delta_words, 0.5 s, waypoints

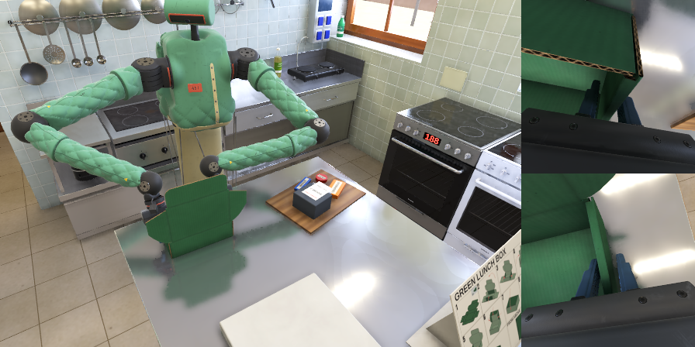R -341 898 882, 22 89 -40, -87 0 -48, 26. L -135 898 998, 23 89 -40, 87 -1 49, 26. Base. Camera 938, 1 57 82, 100 -1 0

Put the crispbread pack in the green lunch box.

R left 34 up 83 away 16 tipaway 2 ccw 13 open 10 L right 16 up 85 away 44 tipaway 2 cw 4 tipright 1 B500500501
